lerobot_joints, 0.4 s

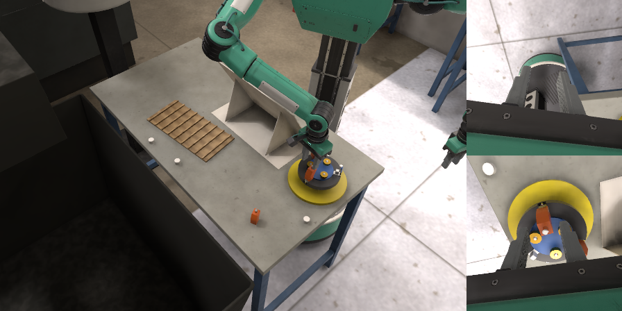R joints 79 4 -111 88 -100 68 -64, 495 85 1033, -1 0 -100, -47 -88 0, 40. L joints -4 99 -52 121 61 -39 -90, 270 516 1006, 0 0 -100, 75 -66 0, 35. Torso joints 907. Base. Camera 1337 211 2023, -58 -29 -76, -44 90 -1
{"right_j1.pos": 79.0, "right_j2.pos": 4.1, "right_j3.pos": -111.0, "right_j4.pos": 87.8, "right_j5.pos": -100.4, "right_j6.pos": 67.8, "right_j7.pos": -64.0, "right_grip.pos": 36, "left_j1.pos": -4.4, "left_j2.pos": 98.6, "left_j3.pos": -51.7, "left_j4.pos": 121.2, "left_j5.pos": 61.4, "left_j6.pos": -38.8, "left_j7.pos": -89.8, "left_grip.pos": 32, "t1.pos": 907.4, "forward.pos": 0.0, "left.pos": 0.0, "turn_left.pos": 0.0}

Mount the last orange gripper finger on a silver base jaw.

{"right_j1.pos": 78.7, "right_j2.pos": 5.9, "right_j3.pos": -109.4, "right_j4.pos": 85.6, "right_j5.pos": -99.8, "right_j6.pos": 68.5, "right_j7.pos": -50.7, "right_grip.pos": 36, "left_j1.pos": -4.4, "left_j2.pos": 98.7, "left_j3.pos": -51.7, "left_j4.pos": 121.2, "left_j5.pos": 61.4, "left_j6.pos": -38.8, "left_j7.pos": -89.8, "left_grip.pos": 32, "t1.pos": 907.4, "forward.pos": 0.0, "left.pos": -0.1, "turn_left.pos": 0.0}
